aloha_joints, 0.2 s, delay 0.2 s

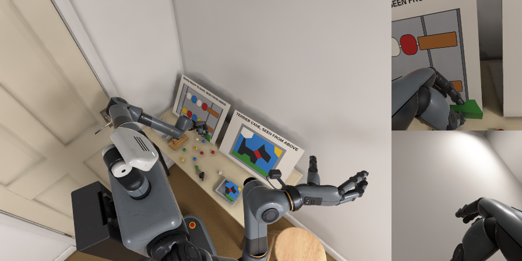R joints 33 24 -10 137 -14 -83 105, 560 -206 673, 89 44 -13, 46 -86 23, 96, tips 17 -13 122, 29 106 123, 6 107 125, -18 107 121. L joints -21 81 -28 114 12 -33 118, 432 421 103, 16 -36 -92, -70 -70 15, 0, tips 16 -34 123, 24 -57 124, 6 -45 63, -14 -43 57. Torso joints 759. Base. Camera 157 -317 1249, 17 56 -81, 91 -40 -9
[-0.374, 1.408, -0.486, 1.982, 0.215, -0.574, 2.053, 0.00, 0.016, -0.034, 0.123, 0.024, -0.057, 0.124, 0.006, -0.045, 0.063, -0.014, -0.043, 0.057, 0.578, 0.421, -0.173, 2.397, -0.245, -1.453, 1.835, 1.00, 0.017, -0.013, 0.122, 0.029, 0.106, 0.123, 0.006, 0.107, 0.125, -0.018, 0.107, 0.121, 0.759, 0.000, 0.000, 0.000]

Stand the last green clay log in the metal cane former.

[-0.227, 1.225, -0.621, 2.117, 0.112, -0.881, 2.070, 0.00, 0.019, -0.044, 0.120, 0.023, -0.046, 0.120, 0.006, -0.045, 0.064, -0.013, -0.043, 0.056, 0.578, 0.422, -0.172, 2.397, -0.244, -1.452, 1.834, 1.00, 0.017, -0.013, 0.122, 0.029, 0.106, 0.124, 0.006, 0.107, 0.125, -0.018, 0.107, 0.121, 0.759, 0.000, 0.000, 0.000]
